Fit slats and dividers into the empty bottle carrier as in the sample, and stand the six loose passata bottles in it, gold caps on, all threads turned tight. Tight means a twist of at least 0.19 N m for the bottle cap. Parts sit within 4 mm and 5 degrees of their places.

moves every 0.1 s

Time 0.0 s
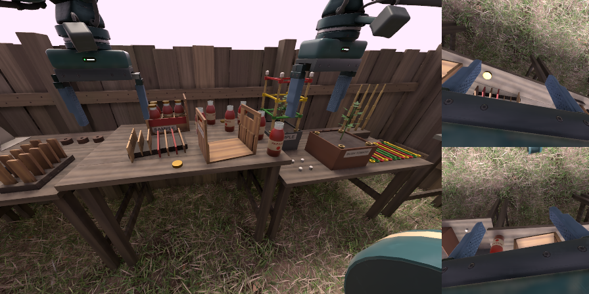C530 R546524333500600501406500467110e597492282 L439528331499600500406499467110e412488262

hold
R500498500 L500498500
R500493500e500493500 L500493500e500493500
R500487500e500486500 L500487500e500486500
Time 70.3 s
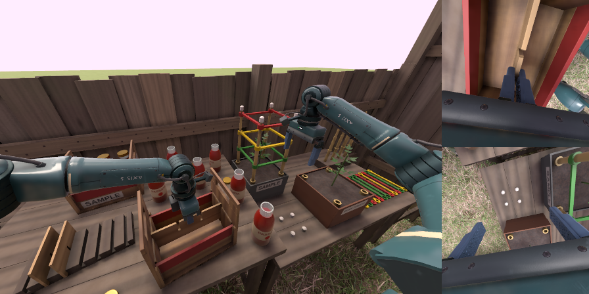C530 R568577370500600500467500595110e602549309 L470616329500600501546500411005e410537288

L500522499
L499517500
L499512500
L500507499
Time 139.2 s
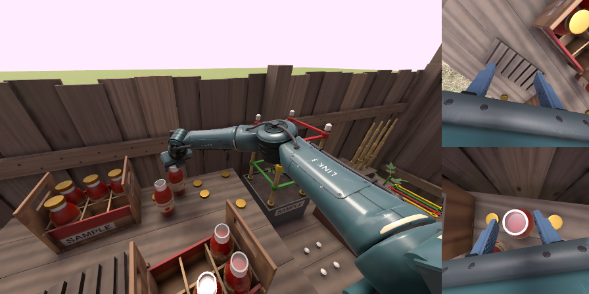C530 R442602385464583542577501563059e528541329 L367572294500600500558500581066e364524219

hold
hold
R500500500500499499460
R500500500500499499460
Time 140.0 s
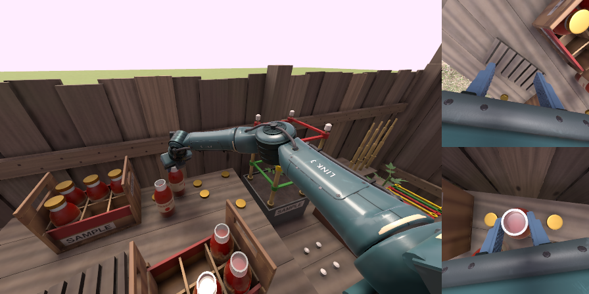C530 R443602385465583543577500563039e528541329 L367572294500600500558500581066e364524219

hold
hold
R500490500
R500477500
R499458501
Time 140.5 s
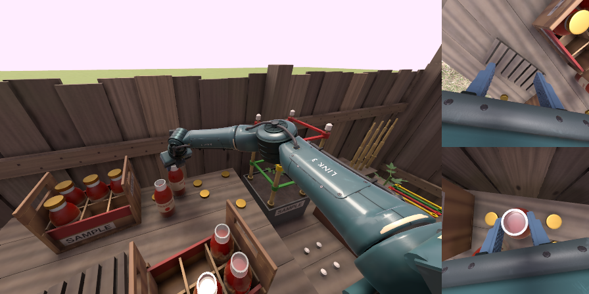C530 R443599384465584542577501564039e528539328 L367572294500600500558500581066e365524219

R500445499
R500440500
R500442500
R499443498
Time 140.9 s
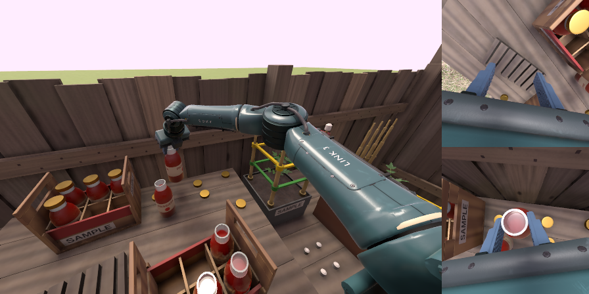C530 R443576384465584542577501564039e529529328 L367572294500600500558500581066e364524219

R500443493501498501500
R502445485501495501500
R505451477501492501500
R507460465501489501500e524477497
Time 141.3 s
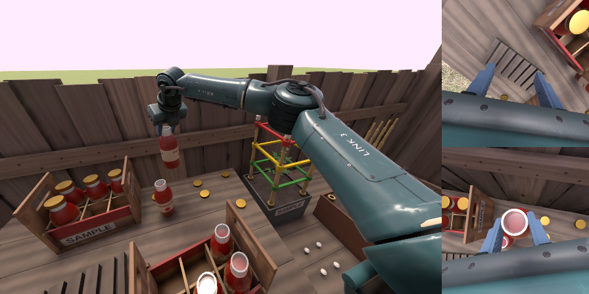C530 R444554378462583540572500569039e532519325 L367572294500600500558500581066e364524219

R509470455500486501500e530480498
R510481448500483500500
R510489445501482500500
R510496444500482500500
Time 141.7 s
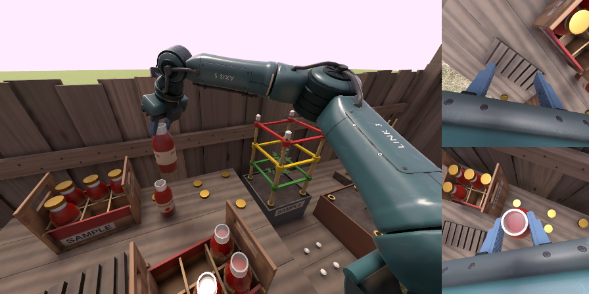C530 R448546357454583530554500584039e545513325 L367572294500600500558500581066e364525219

R511497444500482501500
R511499444500482501500
R511499444500482500500
R511499443500482500500e516498497
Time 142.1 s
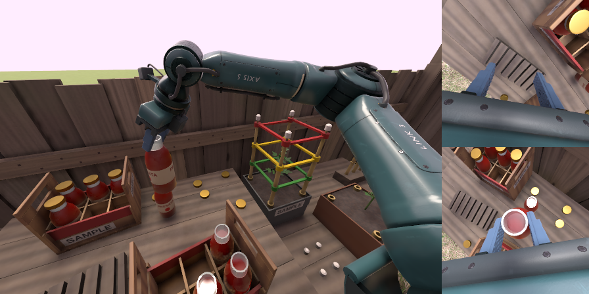C530 R452545333447583517531500595039e555513325 L367572294500600500558500581066e364525219

R511498443500482500500e514498497
R512498443500482500500e511499498
R512498444500482501500e508500499
R511499446499482501500e505500499
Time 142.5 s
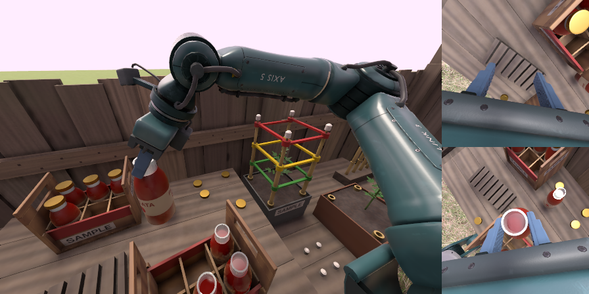C530 R457545309445583504505499600039e560512324 L367572294500600500558500581066e364524219

R511499449499483500500
R509498459500487500500
R506498472500491501500
R503498486
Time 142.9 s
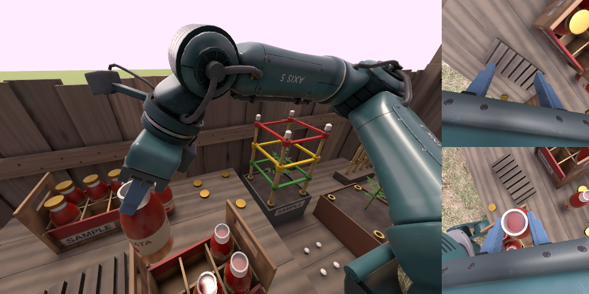C530 R461545292445583493485499599039e560512324 L367572294500600500558500581066e364524219

hold
R500498500
hold
R500500500
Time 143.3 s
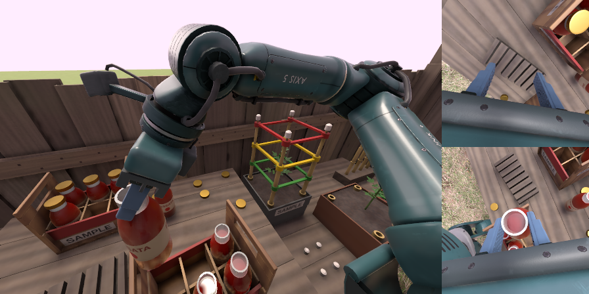C530 R461545291445583492484499599039e560512323 L367572294500600500558500581066e364524219

R500510499
R500522499
R501536499
R501546499
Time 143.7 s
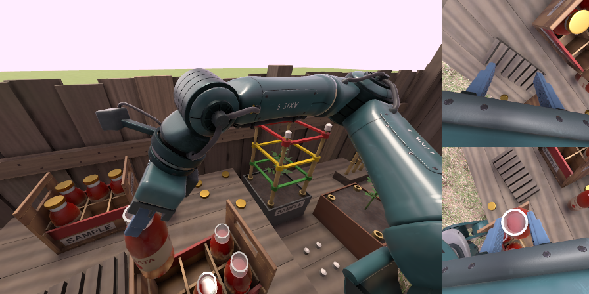C530 R461558291444583492484499599039e560516325 L367572294500600500558500581066e364524219

R501548499e497518507
R501544499e497516506
R502533499e496515504
R502522499e498511503
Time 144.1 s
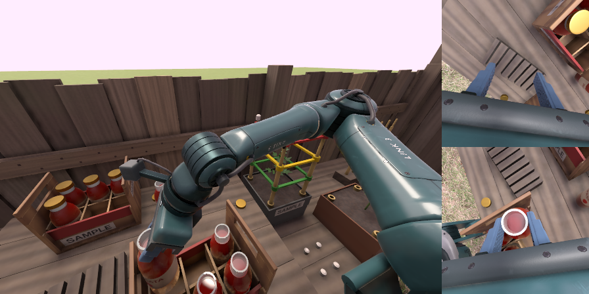C530 R461575291445583492484499599039e559524328 L367572294500600500558500581066e364525219

R501515500e497506501
R501515500
R501517500
R501520500
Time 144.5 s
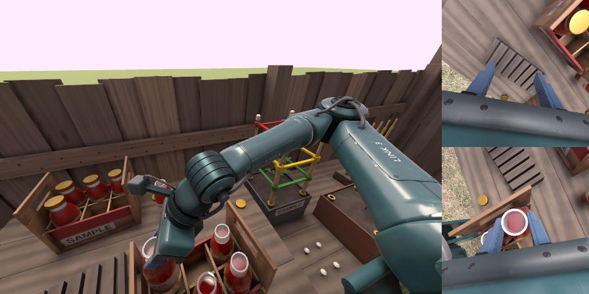C530 R461583291445583492484499599039e558528329 L367572294500600500558500581066e364525219

R500528499
R500534499
R501530500e495517502
R501521500
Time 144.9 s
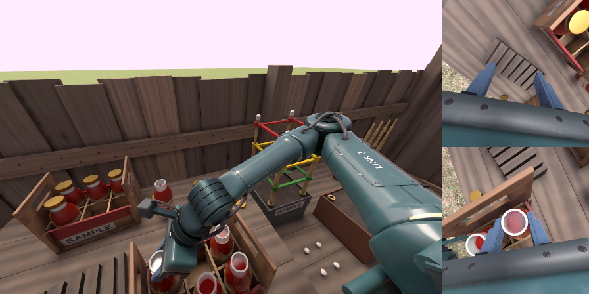C530 R461597291445583492484499599039e556536331 L367572294500600500558500581066e364525219

R501513500
R501509499
R501504500
R501501499500499500500
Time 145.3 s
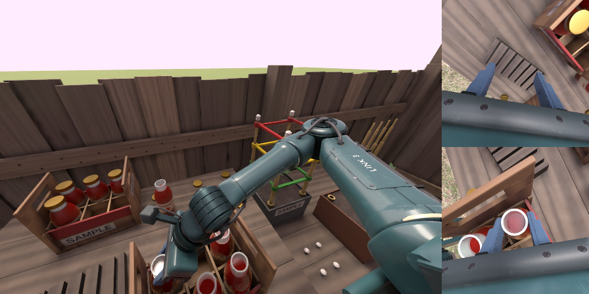C530 R461600291445583492484499599039e555539331 L367572294500600500558500581066e364525219

hold
hold
R501502500500500499515
hold
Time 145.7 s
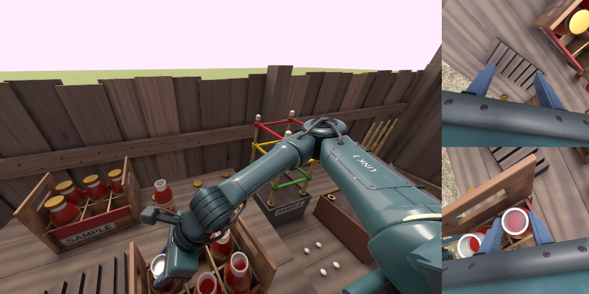C530 R461601291445583491483499599049e555539331 L367572294500600500558500581066e364525219

hold
hold
R500498500 L501500501
R500488500 L509500508500502501500
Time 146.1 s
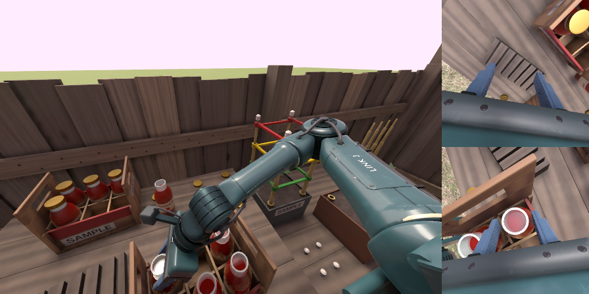C530 R461600291445583491483499599054e555539331 L367572295500600500558500581066e364525219

R501476501 L518500516501505502500
R507466505500503498500e510474496 L528499525502507502500
R515462511500507497500e517470492 L536499532503509503500
R530472520500513494500e532476490 L540500535503510503500
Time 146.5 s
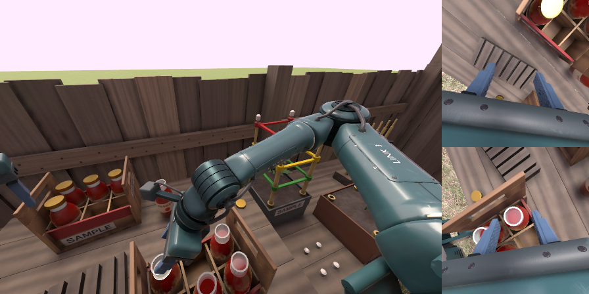C530 R466586294447585495490499600054e560529329 L381572306496600503567500574066e367520229

R543485528500518491500e540483487 L541499536503510503500
R549492531499520490500 L541499537503510503500
R550493532499521490500 L541500537504510503500
R551493531498521490500 L541500537504510503500
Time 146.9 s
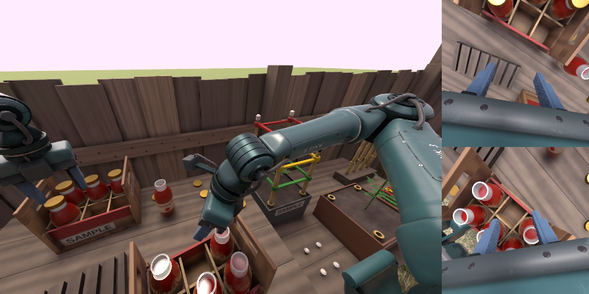C530 R487582307460591508520500598054e578525323 L398572322492599509578501563066e373515245

R551493531498521490500 L541499536504511502500e523491536
R551493531497521490500 L542499537504511502500
R551493531496521490500e531503478 L541500537504510502500
R552493531495521490500e528504478 L542500537505510502500
